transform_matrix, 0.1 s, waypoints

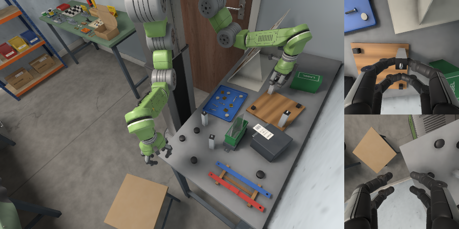R 257 -476 139, 0 0 -100, 34 94 0, 37, tips 18 -26 147, 18 26 147, -18 26 147, -18 -26 146. L 462 191 102, -2 -1 -100, 15 99 -1, 14, tips 18 14 145, 18 -16 145, -18 -4 140, -18 4 140. Base. Camera 601 -597 817, -51 36 -78, 74 65 -18
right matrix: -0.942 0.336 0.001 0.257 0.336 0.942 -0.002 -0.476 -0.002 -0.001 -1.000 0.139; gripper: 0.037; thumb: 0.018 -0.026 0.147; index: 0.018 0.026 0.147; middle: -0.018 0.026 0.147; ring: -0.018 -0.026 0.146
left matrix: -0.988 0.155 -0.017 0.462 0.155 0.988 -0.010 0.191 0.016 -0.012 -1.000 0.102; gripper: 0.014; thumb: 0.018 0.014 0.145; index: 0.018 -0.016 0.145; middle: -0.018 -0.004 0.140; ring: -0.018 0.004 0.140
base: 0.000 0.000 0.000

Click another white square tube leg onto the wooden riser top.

right matrix: -0.942 0.336 0.001 0.257 0.336 0.942 -0.001 -0.476 -0.001 -0.001 -1.000 0.139; middle: -0.018 0.024 0.146
left matrix: -0.988 0.156 -0.018 0.460 0.157 0.988 -0.011 0.190 0.016 -0.013 -1.000 0.087; gripper: 0.000; thumb: 0.018 -0.024 0.119; index: 0.018 0.038 0.096; middle: -0.018 0.035 0.105; ring: -0.018 -0.036 0.104
base: 0.001 0.000 0.000
